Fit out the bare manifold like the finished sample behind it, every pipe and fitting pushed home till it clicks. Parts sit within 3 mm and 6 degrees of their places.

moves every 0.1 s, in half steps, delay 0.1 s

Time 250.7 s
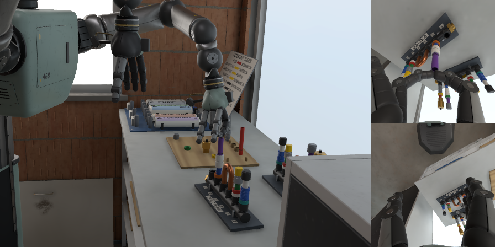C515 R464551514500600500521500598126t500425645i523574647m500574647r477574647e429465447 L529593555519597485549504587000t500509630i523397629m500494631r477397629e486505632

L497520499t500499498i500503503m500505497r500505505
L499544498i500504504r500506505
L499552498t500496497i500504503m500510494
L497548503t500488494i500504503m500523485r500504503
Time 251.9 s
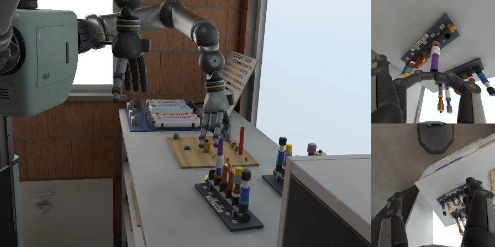C515 R465551513500600500521500598126t500425645i523574647m500574647r477574647e429465447 L530594555518597485549505587011t500516627i523403634m500487629r477403633e487505631

L483458544499498498500m500486502
L479474570500498500500i500496497
L479498589501498502500
L479518602t500501499
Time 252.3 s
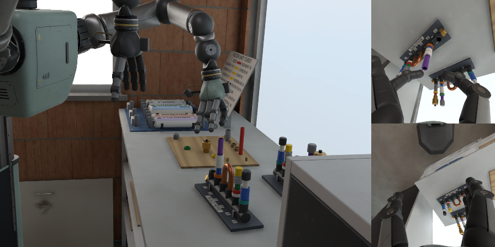C515 R463551514500600500521500598126t500425645i523574647m500574647r477574647e429465447 L526588569518597485547505588036t500527629i523398630m500474630r477398629e480504644

L479528602501498502500i500499499e456520576
L478532598501498504500
L475532597503498503500
L475534597503496503500t500500501
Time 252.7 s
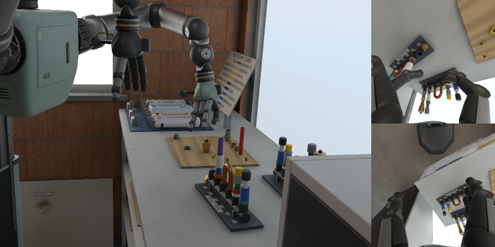C515 R464551514500600500521500598126t500425645i523574647m500574647r477574647e429465447 L522595591516598486546505589037t500528628i523399631m500474630r477398629e469510661

L476534599501496504500
L477532596501496504500
L477534596503496503500e447526545
L477534596e444526542
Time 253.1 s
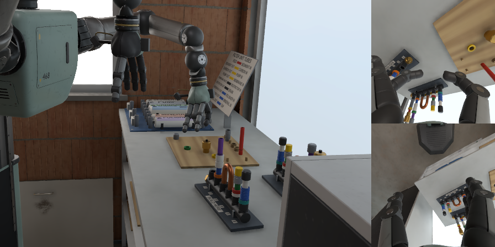C515 R464551514500600500521500598126t500425645i523574647m500574647r477574647e429465447 L517603612514598487543506590037t500528629i523399631m500474630r477398629e457517673

L476532599503498503500e442528540
L475534597503496503500e446530533
L475534597503496503500e445528531
L477536596
